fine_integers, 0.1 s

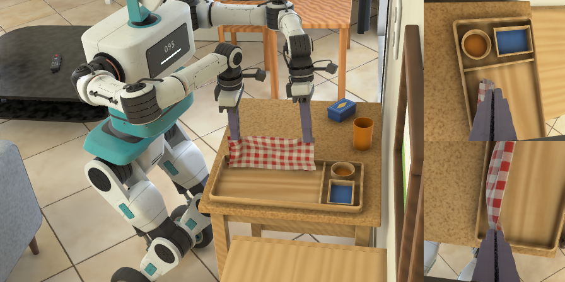R 390 -58 128, -1 0 -100, 34 -94 0, 2. L 585 14 129, 20 -25 -95, 32 -90 30, 2. Base. Camera 1180 -1229 1125, -49 65 -58, 84 54 -10
39023,-5765,12809,-30933,-5384,91,177,58516,1408,12926,28016,5023,2275,200,0,0,0

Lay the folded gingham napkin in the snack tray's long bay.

39906,-8155,9809,-30952,-5358,68,27,59285,-963,9920,27888,5003,2442,0,-5,-7,-1
